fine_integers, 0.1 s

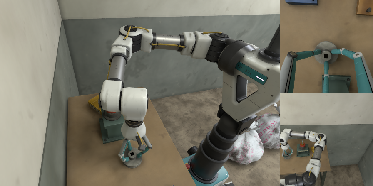R 513 -40 33, 0 0 -100, 82 -57 0, 38, tips 0 -25 200, 22 12 200, -22 13 199. Camera 665 283 648, -35 -69 -63, -91 41 6
51321,-4007,3320,27792,14620,-21,3802,0,-2520,19952,2171,1231,19985,-2245,1328,19925

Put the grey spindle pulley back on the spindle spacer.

51330,-3984,3070,27789,14621,-9,2813,0,-1920,19752,1371,831,19685,-1545,828,19725
